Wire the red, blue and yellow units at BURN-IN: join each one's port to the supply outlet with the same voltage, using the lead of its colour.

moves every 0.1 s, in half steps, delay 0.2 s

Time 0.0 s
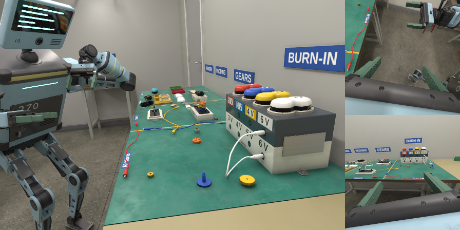C517 R390544422598506517518481403110e267544377 L387531491494575434400496505110e427537578

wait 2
B501498501
B503495503
B504493504
B505491505
B506489506
B507487507
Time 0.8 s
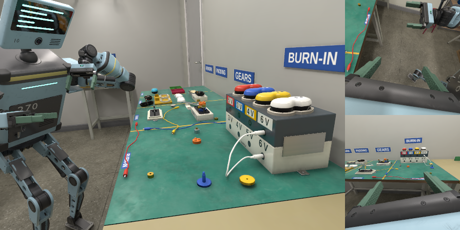C517 R391544419598506518519481404110e268544374 L388531489494575434400496504110e426537576

B509485508
B510483509
B511481510
B512479511
B513477513
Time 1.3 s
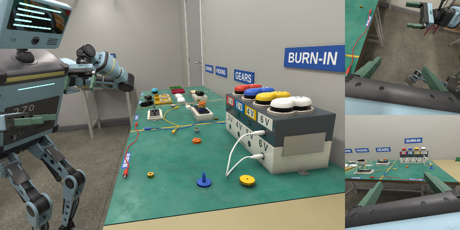C517 R395544413597506521522481404110e273544363 L389531482497575433400496500110e425537570

B514475514
B515474514
B516472515
B517471516
B518469517
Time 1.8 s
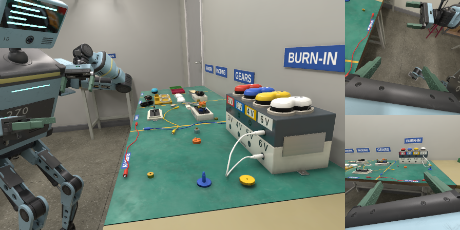C517 R401544402596506527527481406110e283544346 L392531471500575433400496495110e423537561

B519468518
B519467518
B520466519
B521464520
B521463520
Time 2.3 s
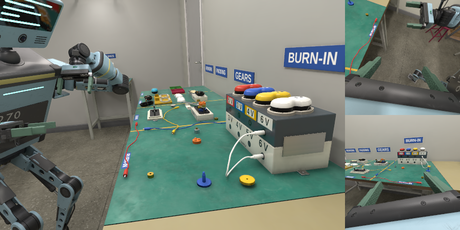C517 R410544388594506533534481408110e296544324 L396531457505575433401496488110e421537548

B521463520
B522463521
B523462521
B523461521
B523460522
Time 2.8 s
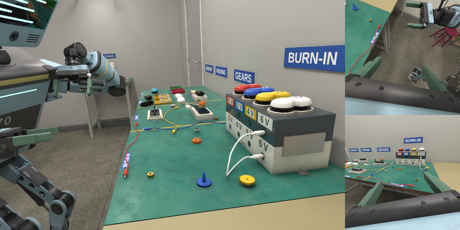C517 R422544374591506541541481411110e313544301 L402531441510574434402496480110e420537534

B523460522
B523460522
B523461521
B523461521
B523461522
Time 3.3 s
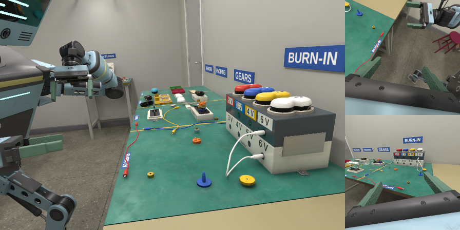C517 R435544359587506548548481414110e333544277 L410531424515575435404496472110e420537519

B523461522
B522463521
B521463520
B521463520
B521464520
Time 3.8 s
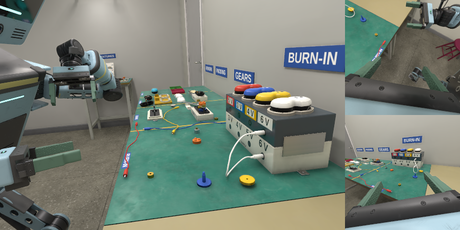C517 R449544346583507555555481419110e354544256 L419531409521575437407496465110e421537504

B521465519
B520466518
B519467518
B518469518
B517470517
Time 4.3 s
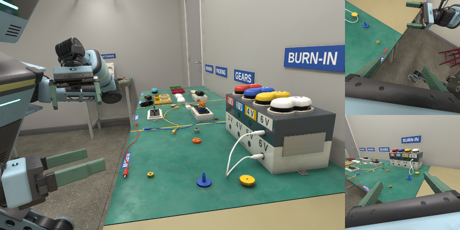C517 R463544335579506561561481423110e375544239 L429531396525575438409496458110e423537491

B516472515
B515474514
B514475514
B514476513
B513478512
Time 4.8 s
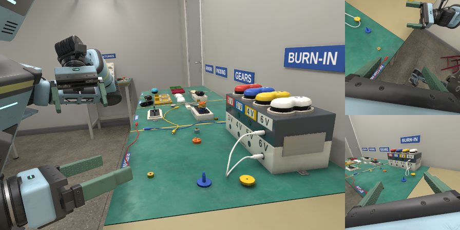C517 R475544328575506566566481427110e392544226 L437531386529575440412496452110e426537481

B512480511
B510482510
B509484509
B508486508
B507488506
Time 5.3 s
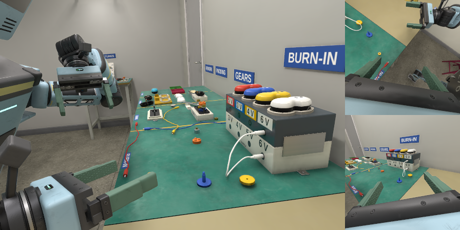C517 R483544323572506569568481430110e405544218 L443531380531575441414496449110e428537473

B505490505
B504493504
B503495503
B502497502
hold
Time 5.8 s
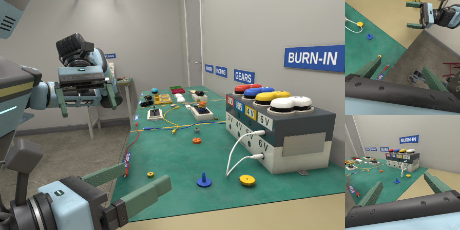C517 R487544321571506570570481431110e411544214 L445531377532575442415496447110e429537470

hold
L499500502500500500460
L506506506500504500460
L512512515500508500460
L521520527498514499460
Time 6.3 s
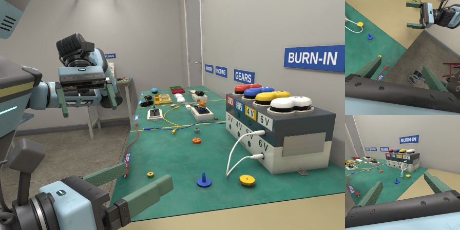C517 R487544321571506570570481431110e411544214 L446531377532575442415496448094e428538471

L531530538498520499460
L544540551498526499465
L550548560498532499500
L552552563497536498500
L554552564497536498500
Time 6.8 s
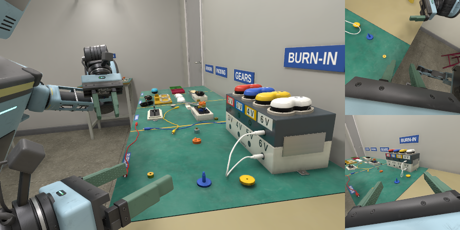C517 R487544321571506570570481431110e411544214 L455540389519573435406495468031e415547478

L554552564498536499500
L554552564498536499500
L548550559498532499500
L540548549498528499500
L525540525501520498500
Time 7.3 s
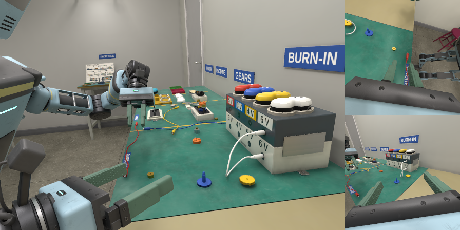C517 R487544321571507570570481431110e411544214 L470554406496571430400495500031e412553478

L507532497507508497500
L485524467509494496500
L468516442510484495500
L456514430510480495500
L454518426508480498500
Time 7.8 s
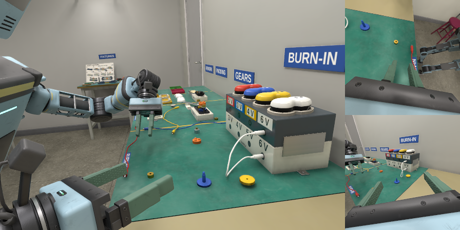C517 R487544321571506570570481431110e411544214 L469562403496575434400497504031e413555476

L461526433504484498500
L469532443502488497500
L482532461
L492532476500498500500
L497526486
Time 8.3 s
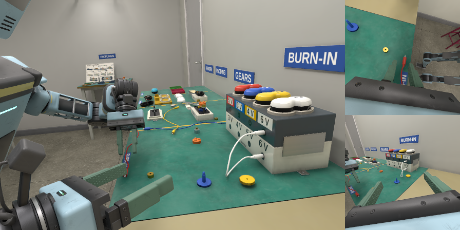C517 R487544321571506570570481431110e411544214 L460570387506578437400500490031e411561474

L498518492
hold
hold
hold
L500502500503500499495
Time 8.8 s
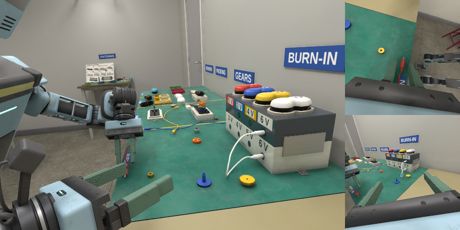C517 R487544321571506570570481431110e411544214 L460574384506578437400500490031e411563472

L499504497504500500500
L499506494504502500500
L500508493507502500500
L498508492507502500500
L497508493507502500500
L497508493507502500500
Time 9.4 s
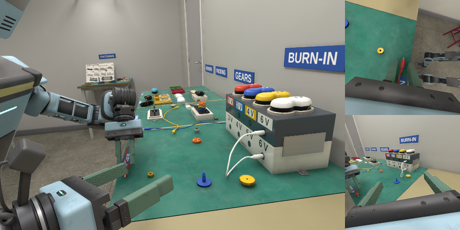C517 R487544321571506570570481431110e411544214 L460575383505581441400500491026e413563471

L499506494506502501500
L499506494504502500500
L499510497
L498510499
L500510500
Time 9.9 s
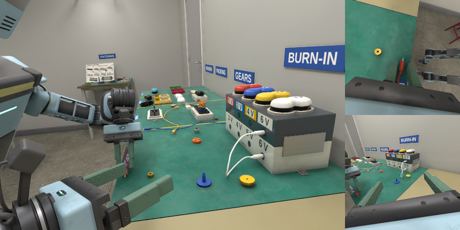C517 R487544321571506570570481431110e411544214 L459577381504584445400500493026e415563469

L500510500
L500510500
L500510500
L500510500
L500500500
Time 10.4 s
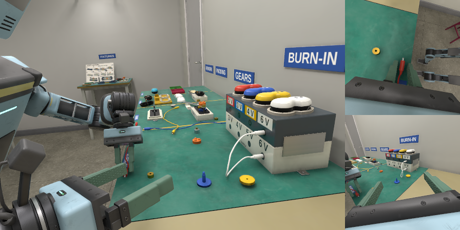C517 R487544321571506570570481431110e411544214 L459580381504584445400500493026e414564469

hold
hold
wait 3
L500500500500500500475
hold
L500500500502500501500
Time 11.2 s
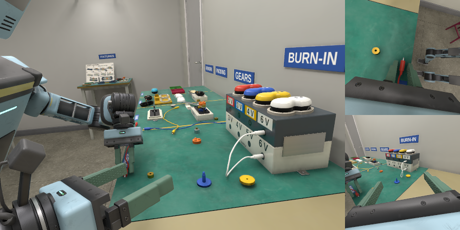C517 R487544321571506570570481431110e411544214 L459580381504584445400500493024e414564469

hold
hold
hold
L501494503
L501488506
L505476508500498500500
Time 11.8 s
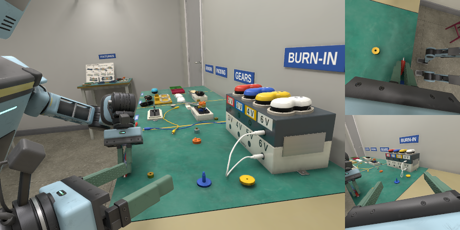C517 R487544321571506570570481431110e411544214 L459580382504584446400500493010e415564469

L511464509498496499500
L520450510498492499500
L532438513500488500500
L545426511499484502500
L555420511499480502500
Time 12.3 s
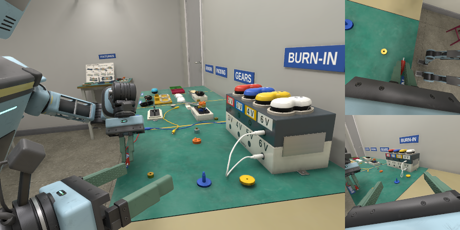C517 R487544321571506570570481431110e411544214 L464568384508584446401500487010e419559469

L564418511498476499500
L568416512498474499500
L568416512498474499500
L568414512499474497500
L566414508499474497500
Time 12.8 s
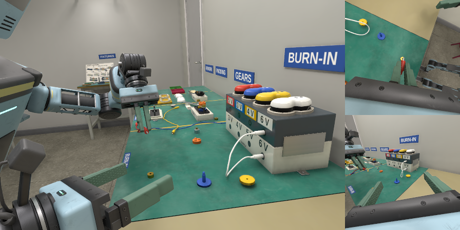C517 R487544321571506570570481431110e411544214 L481545388519583447406500465010e430546465

L559416504498474499500
L549418493498472499500
L535420482498470499500
L524428473498470499500
L517440466498470499500
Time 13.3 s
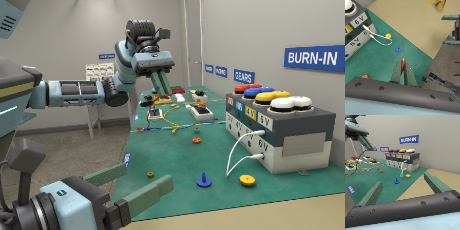C517 R487544321571506570570481431110e411544214 L495522388533582453418500442010e440530457

L516466470498468499500
L523492479498466499500
L535520493500466500500
L546546510502466501500
L556566523502466501500
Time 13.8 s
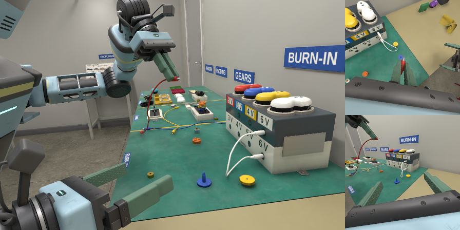C517 R487544321571506570570481431110e411544214 L502516381546582465440499420010e445522450

L562578529502468501500
L564582533502468501500
L566582534502466501500
L564580533502466501500
L564580533502466501500
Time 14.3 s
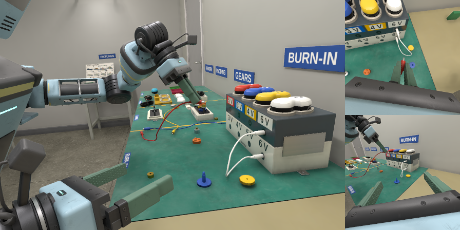C517 R487544321571506570570481431110e411544214 L519536389553583482468499405010e444530449

L564582533502466501500
L563580532500468500500
L559578527500472500500
L553574524500476500500
L545566519502480501500
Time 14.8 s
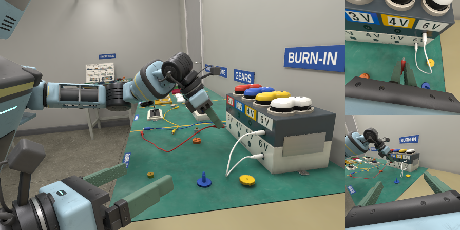C517 R487544321571507570570481431110e411544214 L536558398555584499498499400010e446537442

L536556513502486501500
L528544508500492500500
L517532503
L510522504
L506514501
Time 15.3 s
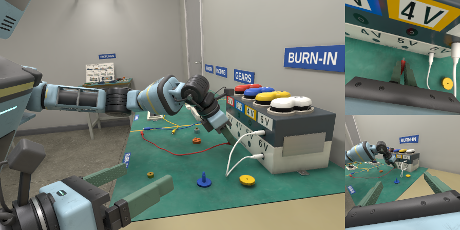C517 R487544321571506570570481431110e411544214 L545573402554584505510500401010e448539434

hold
hold
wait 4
L502500501
L506500501
L509498501
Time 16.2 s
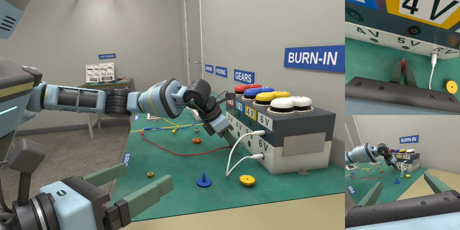C517 R487544321571506570570481431110e411544214 L546575402554584505510500400010e448540433

L509498501499500497500
L511498502
L511500502
L509498501
L509498501501500498500
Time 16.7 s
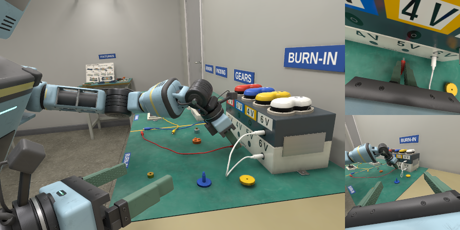C517 R487544321571506570570481431110e411544214 L548574403555584505510499400010e449539431

L509498501
L511500502
L511500502
L509500501
L509500501
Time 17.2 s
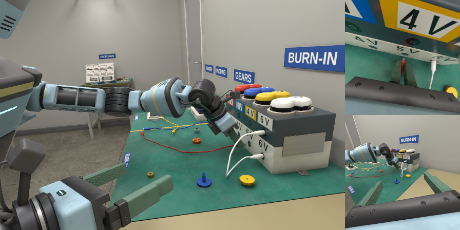C517 R487544321571506570570481431110e411544214 L551574403555583505510500400010e449537428

L509500501
L509500501
L509500501
L511500502
L512502503
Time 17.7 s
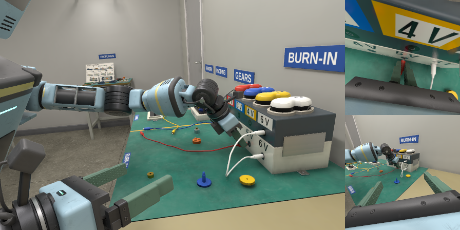C517 R487544321571506570570481431110e411544214 L553574403555583505510500400010e450535425

L512502503
L511502502
L512502503
L517502503
L518502504
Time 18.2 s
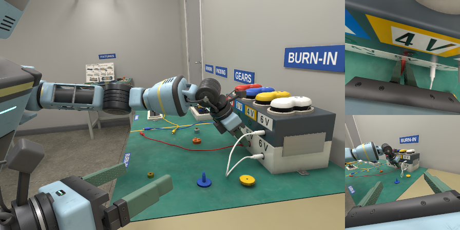C517 R487543321571506570570481431110e411544214 L555574403554584505510500400010e451533421

L504504500501500498500
L503502502500500496500
hold
hold
hold
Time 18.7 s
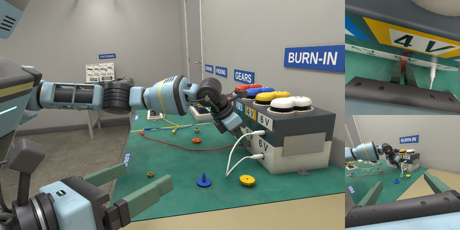C517 R487544321571506570570481431110e411544214 L555574403554584505509500400010e451533421

hold
L502502501499500497500
L497502501
hold
hold
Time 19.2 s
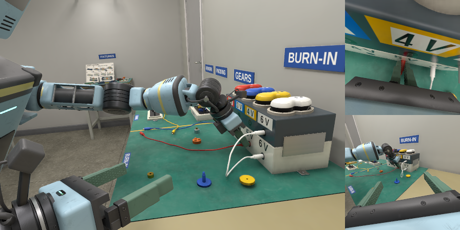C517 R487544321571506570570481431110e411544214 L555574403555583505510500400010e451534423

L497500501
hold
L500500500500500500500
hold
hold
hold
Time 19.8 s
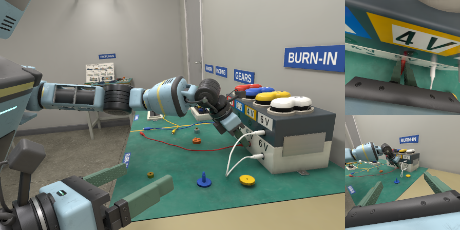C517 R487544321571506570570481431110e411544214 L555574403556583505509499400010e451534423

L500500500500500500516
hold
hold
hold
L500500500500500500504
L496496500
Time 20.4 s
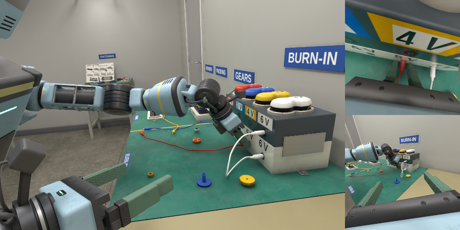C517 R487544321571506570570481431110e411544214 L555574403556583505509499400026e451534423

L490492501
L485484502
L482476503
L473470509500506500500
L461466521500512500500
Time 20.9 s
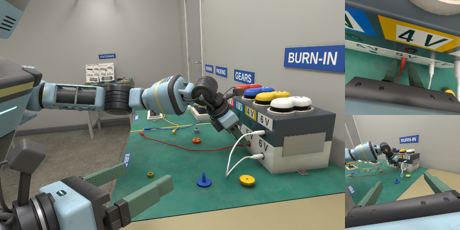C517 R487544321571506570570481431110e411544214 L552570403556583505509499400030e450535429

L450470535500518500500
L443472547500526500500
L436476557500532500500
L435478563498534499500
L432482568498536499500
